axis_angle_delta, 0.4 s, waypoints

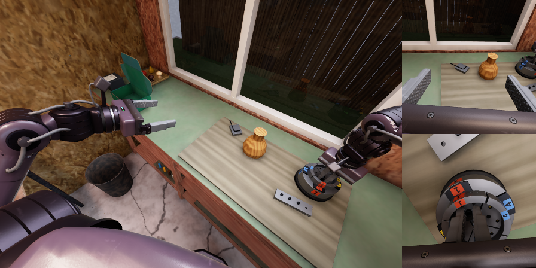R 545 -296 100, 0 0 -100, 60 80 0, 11. L 421 270 337, 79 -53 -31, -55 -84 3, 110. Base. Camera 128 29 636, 63 25 -74, 37 -93 0

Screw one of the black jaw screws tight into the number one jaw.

right position: 0.1 0.1 0.8; rotation: 0.00 0.00 1.00 10.8; gripper: 2.3
left position: 0.0 0.1 0.0
base: 0.0 0.0 0.0
